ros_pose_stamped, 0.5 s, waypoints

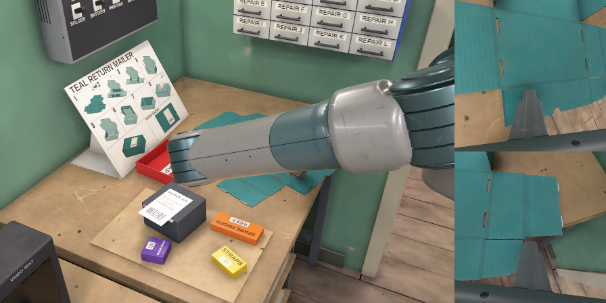R 548 -359 12, 50 -2 -87, -3 -100 0, 0. L 517 -96 27, 30 -40 -86, 13 -88 46, 0. Base. Camera -111 738 794, 63 -54 -56, -65 -76 2
right_pose: {position: {x: 0.5478, y: -0.3590, z: 0.0118}, orientation: {x: 0.966, y: -0.015, z: 0.257, w: 0.005}}
right_gripper: {position: 0.0000}
left_pose: {position: {x: 0.5174, y: -0.0956, z: 0.0274}, orientation: {x: 0.960, y: 0.099, z: 0.134, w: 0.224}}
left_gripper: {position: 0.0000}
base: {forward: 0.0000, left: 0.0000, turn_left: 0.000}

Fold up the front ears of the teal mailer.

right_pose: {position: {x: 0.5459, y: -0.3422, z: 0.0522}, orientation: {x: 0.966, y: -0.015, z: 0.258, w: 0.005}}
right_gripper: {position: 0.0002}
left_pose: {position: {x: 0.5173, y: -0.0983, z: 0.0187}, orientation: {x: 0.958, y: 0.099, z: 0.136, w: 0.231}}
left_gripper: {position: 0.0004}
base: {forward: 0.0000, left: 0.0002, turn_left: 0.000}
